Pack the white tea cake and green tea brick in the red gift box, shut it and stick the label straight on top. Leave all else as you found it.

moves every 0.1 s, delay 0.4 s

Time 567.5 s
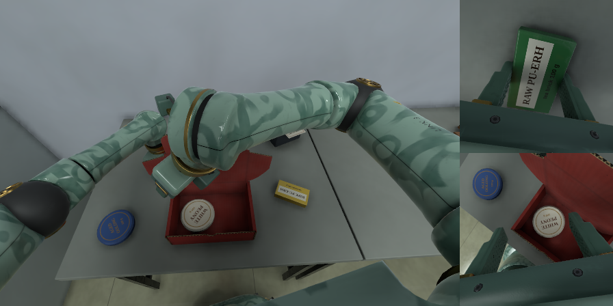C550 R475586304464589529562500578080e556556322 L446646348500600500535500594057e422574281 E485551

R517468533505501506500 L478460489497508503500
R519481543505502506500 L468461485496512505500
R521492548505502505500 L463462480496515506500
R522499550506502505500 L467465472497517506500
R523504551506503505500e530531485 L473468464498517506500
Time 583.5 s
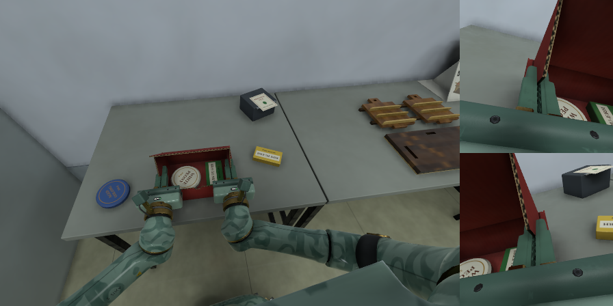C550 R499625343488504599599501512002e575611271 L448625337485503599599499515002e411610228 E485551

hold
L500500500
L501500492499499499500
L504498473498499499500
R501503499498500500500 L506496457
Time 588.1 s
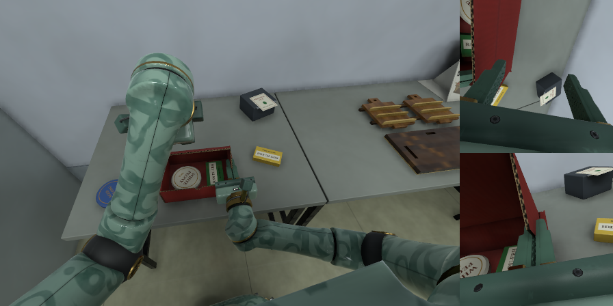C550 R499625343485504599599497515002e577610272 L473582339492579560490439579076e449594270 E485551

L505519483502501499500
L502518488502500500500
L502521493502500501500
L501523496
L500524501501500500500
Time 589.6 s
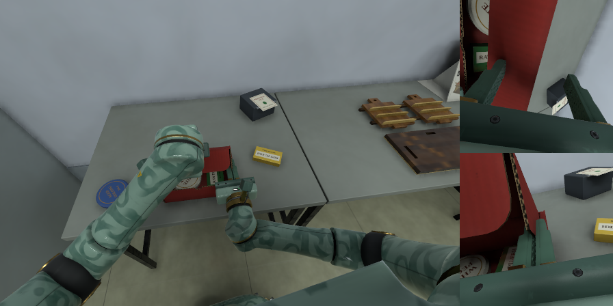C550 R500625343485504599599497515002e577610272 L475605337492576564491435576065e431600262 E485551

hold
L500500501
hold
L500500502501500501503
L500499503500500500500
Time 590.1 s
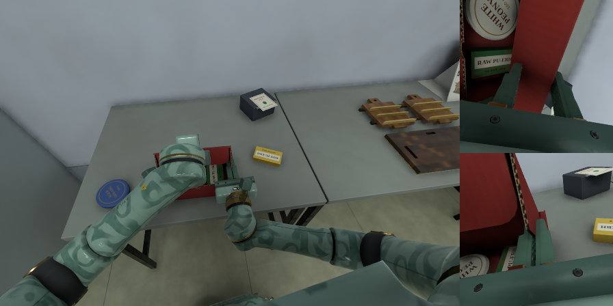C550 R500625344486504599599497514002e577610272 L474610337492571570491430571038e426601260 E485551

L499499504
hold
R499502498499499501512
hold
hold
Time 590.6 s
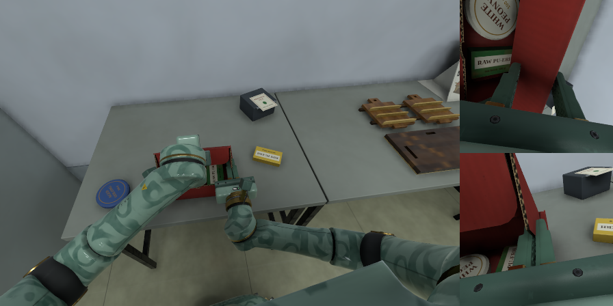C550 R500625344486504599599497514002e577610272 L475610337492572569491430571041e426601260 E485551

hold
R501499497
R504496480
R507493461 L500501500501499500500
R512491455499501500500 L502509494505500501500
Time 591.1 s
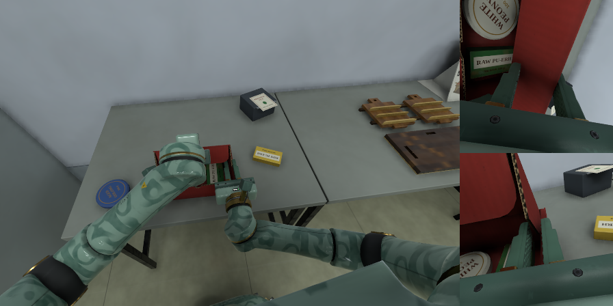C550 R499626343485505599599498515014e577610272 L474610338492571569491430571041e426600261 E485551

R518491462498502500540 L503517488509500502500
R532493486494505500540 L503518488511500502500
R546494511491509501521e528489496 L502516491512501501500
R550494524489510503500 L502516492510501501500
R548494528488509504500 L502516492506500500500
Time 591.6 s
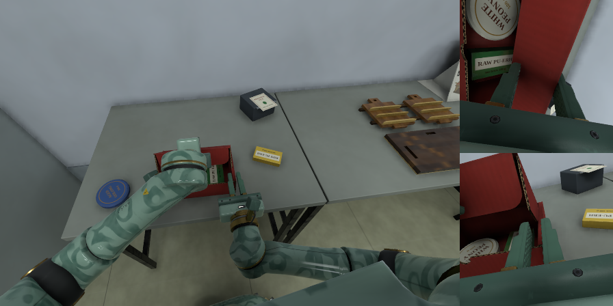C550 R502624330485506599599498515014e581611264 L475611337492569572491428569041e425601260 E485551

R540494533488506507500 L502514493503500500500
R530495538488504511500 L501512494500500500500
R519495541489502514500 L501508495492500499500e502500501
R511494540490501516500 L500503496485500498505e507500506
R507495539490500517500 L500501496482500498500e512501506
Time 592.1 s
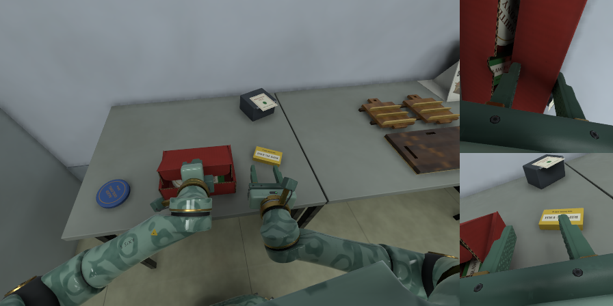C550 R525621333497523597600504502055e596606261 L475620332490555583493417555041e419604252 E485551

R505496539490499516500 L501502495481500498508e516502505
R505496538491499516500 L501504493481500498500
R506497537491500517500 L502507492483500498504
R506497535491501517500 L502512492489501499500
R506498533492502517500 L501516493
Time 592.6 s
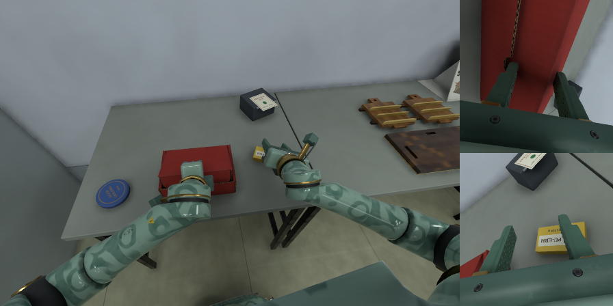C550 R535618355492541591595530495055e603598271 L476623329491569572491427568047e422604253 E485551

R507500531492503517500 L500518495
R508502529492503517500 L500517497
R508503527492504517500 L500514498
R508504526492505516500 L500511499
R508505525492505516500 L500507499
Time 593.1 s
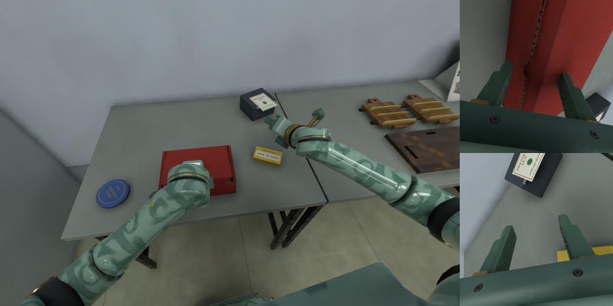C550 R538617376477551583579559486055e604591281 L476629325494584554491446583059e427606253 E485551

R508506524492505516500
R508507524492506516500
R508506524492506516500
R508506524492505516500
R508505522493505515500
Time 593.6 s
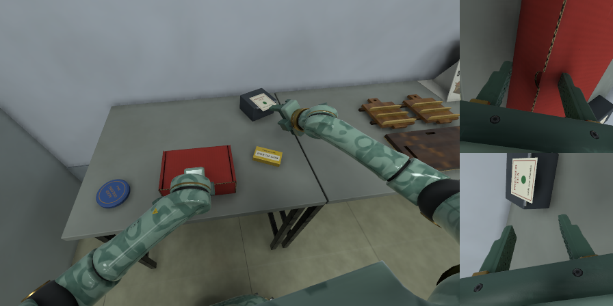C550 R542619391467554577555578469055e602587289 L476634325493583555491444583060e425606252 E485551

R506503514496504509500
R502501504499501503500
hold
hold
hold
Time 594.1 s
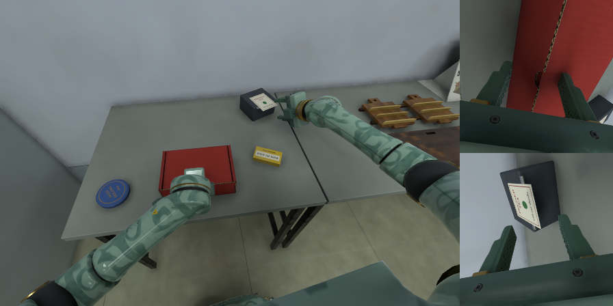C550 R547622404459553574526585454055e598583297 L476634325493583556491444582060e425606251 E485551

hold
R499500500
hold
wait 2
R494504511
R489507520
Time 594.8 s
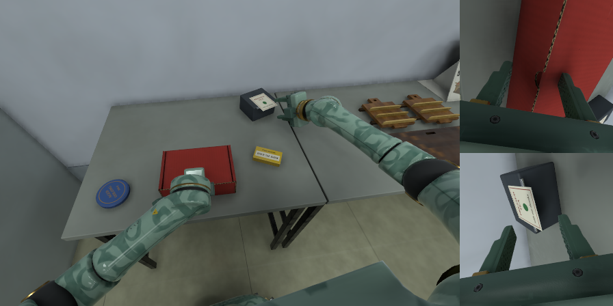C550 R547622404458553574526585454055e597583298 L476634325493583556491444582060e425606251 E485551

R488506521
R490504518
R492503516
R493502513
R495501508
hold
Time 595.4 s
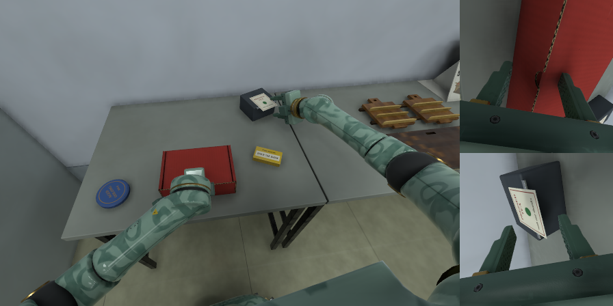C550 R543624411458553574526585454055e589582303 L476634325493583555491444582060e425606251 E485551

hold
R501500500500500500460
R500500500500500500460
R500500500500500500462
hold
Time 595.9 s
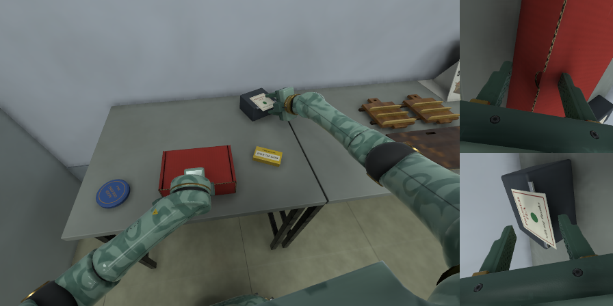C550 R540625416458553574526585454055e581581307 L476634325493583555491444582060e425606251 E485551

hold
hold
hold
hold
R501500501
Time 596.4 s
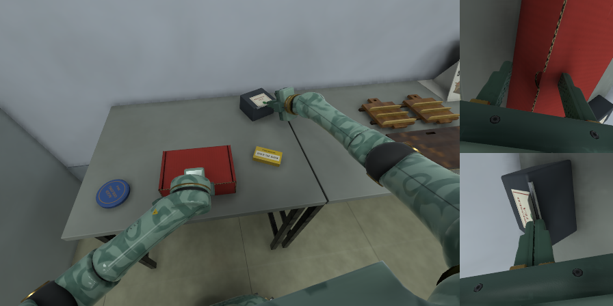C550 R540626416458553574526585454000e581581307 L476634325493583555491444582060e425606251 E485551

hold
hold
R504490496 L500486500
R507481490500501500500 L500468500499500500500
R510475483 L498459502501502499500
R510471480 L495462505502505499500e497493510
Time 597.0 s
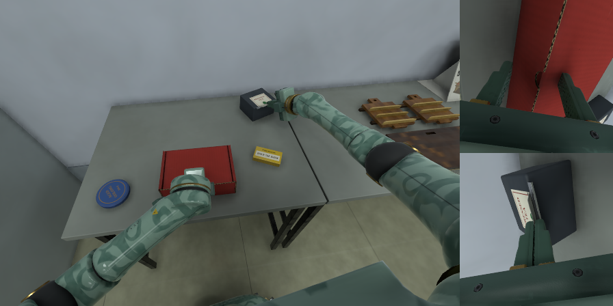C550 R540626416458553574526585454000e581581308 L476634325494583555491444582060e425606251 E485551

R509470480 L487474511503510499500
R505468479 L482485516504514498500
R494463478500501501500 L480491518504517498500
R482460476500503501500 L480492517504518498500
R473459476500504502500 L481493517504517497500
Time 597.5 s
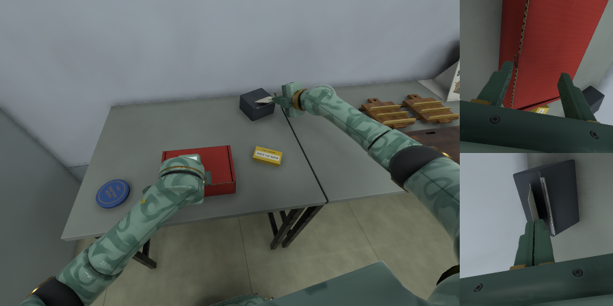C550 R543617412459553574526585454000e593579303 L476621325496583556492444583059e427605254 E485551

R470459477500505502500 L482494517504517497460
R469459477500505502500 L483496516505518498460
R468460477500505502500 L485497516505518498460
R466464474500505502500 L487499515505517498474
R465470472501505502500e477507511 L488500515506517498500
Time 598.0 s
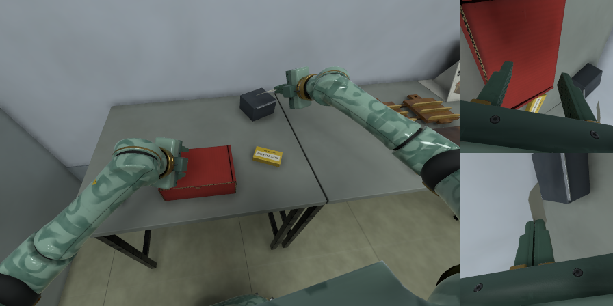C550 R539596398461552576522585453000e602576298 L466614335517578560515438577059e408596256 E485551

R464480468502505501500e473513509 L489502514506517498500
R463490466503505501500 L490502514505517498500
R463501465504506501500 L490502514506517498500
R465511464504506501500 L491502513506516498500
R468521465505505501500 L494501508503510499500
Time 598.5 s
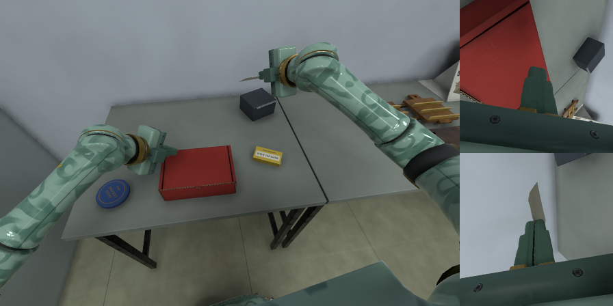C550 R524578387467551579515586451000e595577303 L458613343537573558534432565000e397590254 E485551

R470528466505504500500
R472532466505504500500
R473533467506504500500
R473533468506505500500
R473533467505505500500
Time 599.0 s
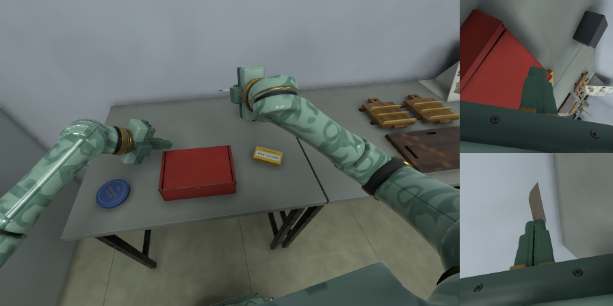C550 R505577368474545586509589456000e579589302 L453614350556566550548425545000e396587257 E485551

R473534467505504500500
R474534467505504500500e477514479
R474533468505504500500
R475531470505504500500
R485519480
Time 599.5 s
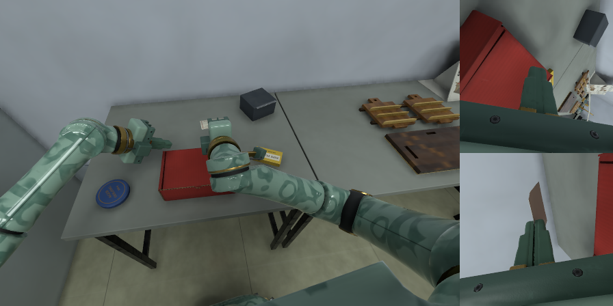C550 R489595351482535592505594465000e565603290 L453614351556566550549425544000e396587257 E485551

R495506493
hold
hold
R500507501 L512505501501500500500
R499515502 L524511503
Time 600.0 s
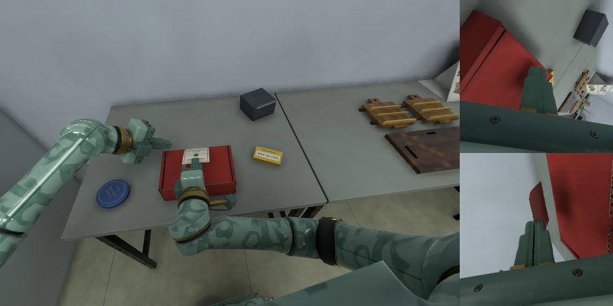C550 R475612333489526596503597474000e553610279 L453614351556566550549425544000e396587257 E485551

R499517501 L530514504
R500516499 L529513504
R500515497501500500500 L526512503
R500515496 L524512503
R500514496500500500500 L518512502
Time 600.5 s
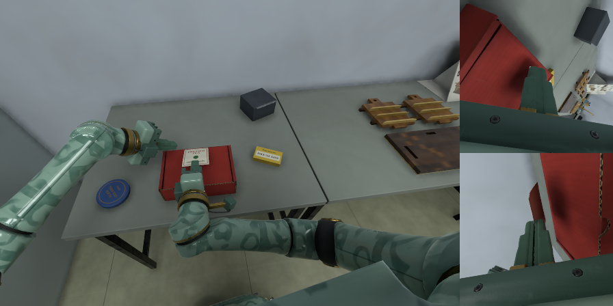C550 R475616334489526596503596474000e553610279 L458616351556566550549425544000e399588258 E485551

R501513496e500500499 L511512501
R500507497 L507511500
R500502498500500500514 L506510500
R500498499 L503506500501500500500
R500501496498499499500
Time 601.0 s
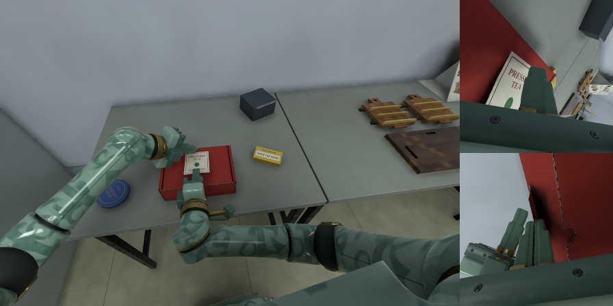C550 R475625333489526596503597475000e553611277 L471623353556566550549425544000e408592261 E485551

R502500487496493499500
R503498476493487498500
R504497468492485497500
R505496471493485497500
R504500478493485498500e526493510
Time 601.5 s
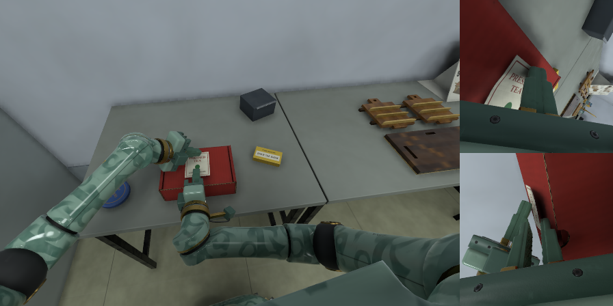C550 R475626333489525596503597475013e553610278 L474627354557565551549424543000e411594261 E485551

R503506483493485498500
R502513490494485497500
R502518496494486498500
R502520501495489498500
R501519504496492499500
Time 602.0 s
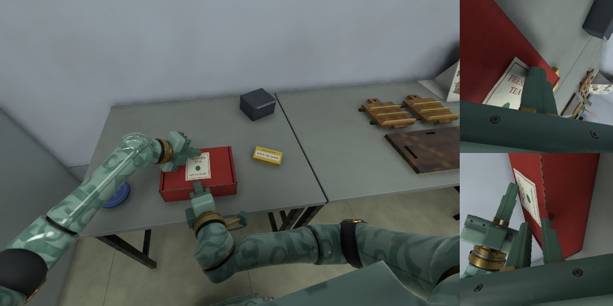C550 R477625319467537587515593466014e567609280 L474627354557565551549424543000e411594262 E485551

R500517507
R499514507
R499508505
hold
R501501502500500499500
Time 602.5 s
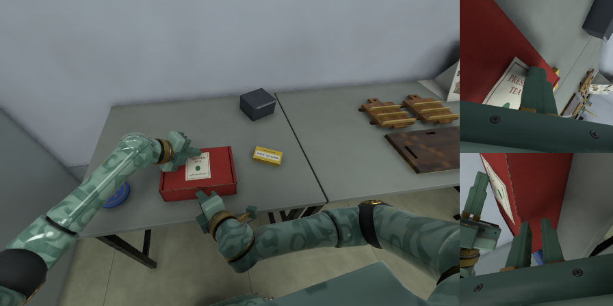C550 R478634317450546573526589462014e577603287 L474627354557565551549424543000e411594261 E485551

hold
L500504499
R500500501 L500504492
L501504483
L502505477
L503505475
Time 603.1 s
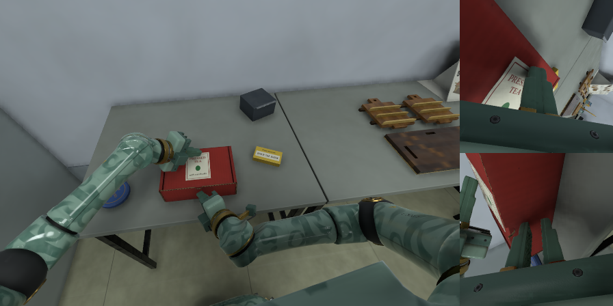C550 R478638319450547573527588462014e577603288 L474627354557565551549424543000e411594262 E485551

L503505476498501500500
L503505476
L503505476
L503505475
L503505476
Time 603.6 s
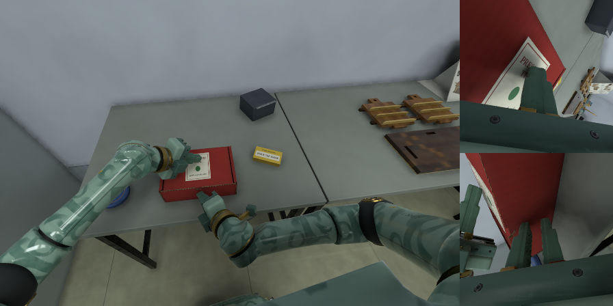C550 R478638319450547572527588461014e577603287 L474627348556564552549423542000e407596256 E485551

L503505477
L502504484
L501504492
hold
hold
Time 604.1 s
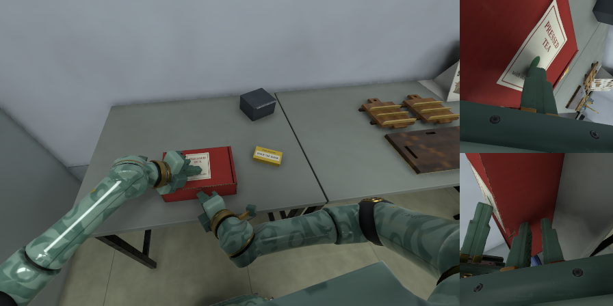C550 R478638319450547573527588461014e577603287 L476627335557564552549423542000e403599248 E485551

R512489495e512495502 L500485497
R524477489 L499467497
R527467492 L496455499500503500500
R523460501500501500540 L492452498500506500540
R517456515500505500540 L485451497499510500540e479472514
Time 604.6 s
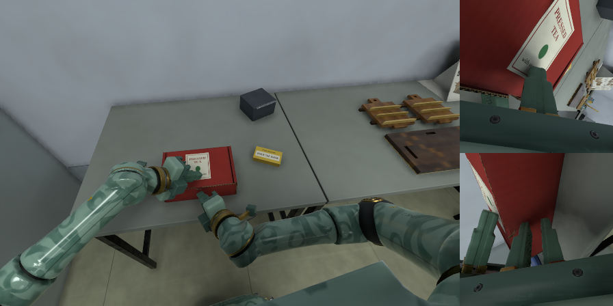C550 R478638319450547573527588461014e577603287 L476627332557564551549424542000e402599246 E485551

R513456528500509500540 L480450496499513500540e478469512
R510457534501511500540 L478449495500514500540
R510458535501512500540e487495514 L480453495500514500540
R510459536500512500517 L488470496500509500540
R509461534500511500500 L495488499500504500530
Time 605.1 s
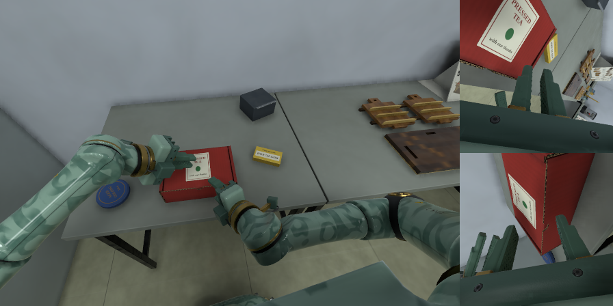C550 R489622317451547573526588461050e588598288 L474608331560565547551424540012e394589252 E485551

R506476520500507500500
R503491506
R501499500
hold
hold
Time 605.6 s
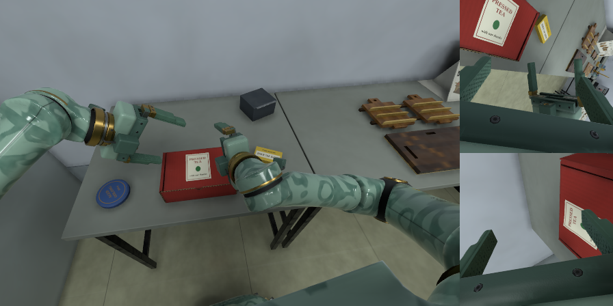C550 R495598338468548582517588456110e581595295 L465587329568565534559424529110e387577256 E485551

hold
R500500499
hold
hold
hold
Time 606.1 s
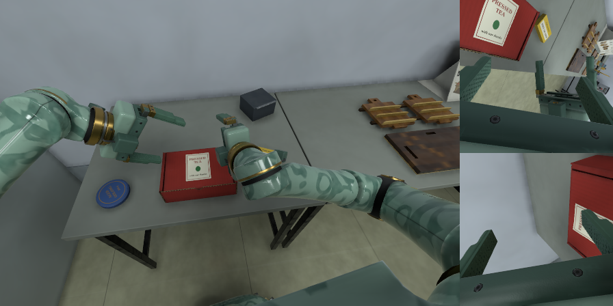C550 R496596340470547583516588455110e580595296 L465587329568565534559424528110e387577256 E485551

R500500499
hold
hold
hold
hold
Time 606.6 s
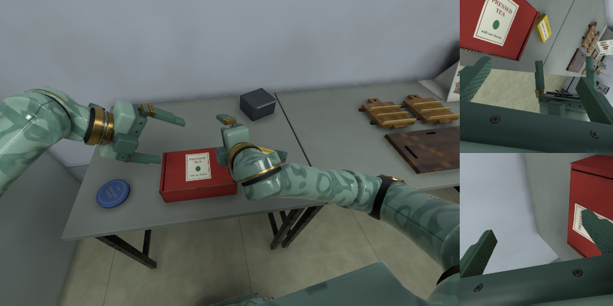C550 R496596340470547583516588455110e580595296 L465587329568565534559424528110e387577256 E485551

done
